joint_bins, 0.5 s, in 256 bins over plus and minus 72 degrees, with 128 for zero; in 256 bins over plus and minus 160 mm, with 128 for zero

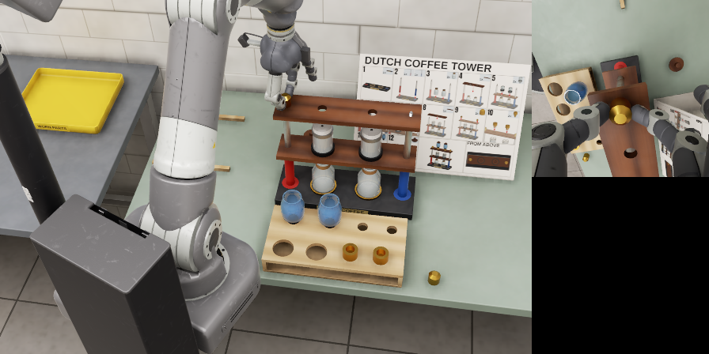R joints -13 26 2 102 -17 62 -10, 584 133 327, 0 0 -100, 99 14 0, 23, tips 0 -24 175, 30 94 176, 0 22 178, -30 95 177. Torso joints 833. Base. Camera -469 -606 1451, 53 42 -74, 55 -83 -7

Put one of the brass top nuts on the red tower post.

111 128 107 129 139 127 222 13 128 128 128 128 128 128 128 128 128 128 128 128 128 128 128 128
